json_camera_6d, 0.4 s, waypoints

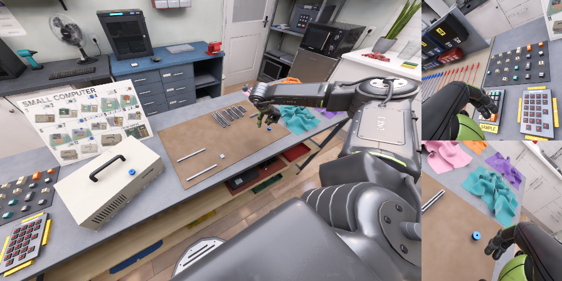R 265 -84 701, 0 67 74, 89 -33 31, 36, tips 15 22 124, 24 72 125, 7 73 125, -10 40 66, -21 39 60. L -565 244 253, 0 67 74, 89 34 -30, 39, tips 15 -20 124, 23 -74 126, 6 -74 125, -10 -40 66, -21 -39 60. Base. Head -28 48. Camera 570, 0 -67 -74
{"right": {"position": [0.265, -0.084, 0.701], "rotation": [-0.455, -0.659, 0.599, 0.891, -0.334, 0.309], "gripper": 0.036, "thumb": [0.015, 0.022, 0.124], "index": [0.024, 0.072, 0.125], "middle": [0.007, 0.073, 0.125], "ring": [-0.010, 0.040, 0.066], "little": [-0.021, 0.039, 0.060]}, "left": {"position": [-0.565, 0.244, 0.253], "rotation": [0.457, -0.660, 0.597, 0.890, 0.340, -0.305], "gripper": 0.039, "thumb": [0.015, -0.020, 0.124], "index": [0.023, -0.074, 0.126], "middle": [0.006, -0.074, 0.125], "ring": [-0.010, -0.040, 0.066], "little": [-0.021, -0.039, 0.060]}, "base": [0.000, 0.000, 0.000], "head": [-0.487, 0.837]}

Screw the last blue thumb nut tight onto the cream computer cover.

{"right": {"position": [0.306, -0.095, 0.727], "rotation": [-0.794, -0.456, 0.403, 0.608, -0.587, 0.534], "gripper": 0.036, "thumb": [0.015, 0.022, 0.124], "index": [0.024, 0.072, 0.125], "middle": [0.007, 0.073, 0.125], "ring": [-0.010, 0.041, 0.065], "little": [-0.021, 0.039, 0.059]}, "left": {"position": [-0.566, 0.244, 0.253], "rotation": [0.457, -0.660, 0.597, 0.890, 0.340, -0.305], "gripper": 0.040, "thumb": [0.015, -0.019, 0.124], "index": [0.023, -0.074, 0.126], "middle": [0.006, -0.074, 0.125], "ring": [-0.010, -0.041, 0.065], "little": [-0.021, -0.039, 0.059]}, "base": [0.000, 0.000, 0.000], "head": [-0.487, 0.837]}
